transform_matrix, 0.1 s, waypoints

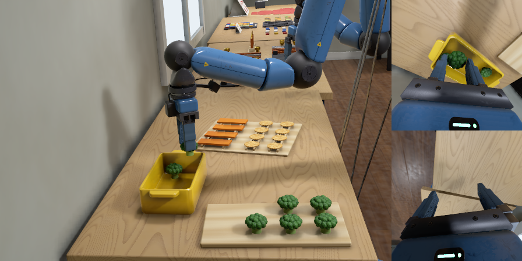R 332 -345 160, 11 -6 -99, 72 70 4, 94. L 422 460 111, 0 0 -100, -66 75 0, 45. Base. Camera -137 1526 568, 42 -84 -33, -90 -42 -7
right matrix: -0.688 0.718 0.107 0.332 0.716 0.695 -0.058 -0.345 -0.116 0.037 -0.993 0.160; gripper: 0.094
left matrix: -0.753 -0.658 -0.004 0.422 -0.658 0.753 0.000 0.460 0.003 0.003 -1.000 0.111; gripper: 0.045
base: 0.000 0.000 0.000

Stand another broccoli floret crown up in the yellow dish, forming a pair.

right matrix: -0.692 0.713 0.113 0.332 0.713 0.699 -0.056 -0.345 -0.119 0.042 -0.992 0.160
left matrix: -0.754 -0.657 -0.004 0.421 -0.657 0.754 0.000 0.459 0.003 0.002 -1.000 0.053; gripper: 0.043
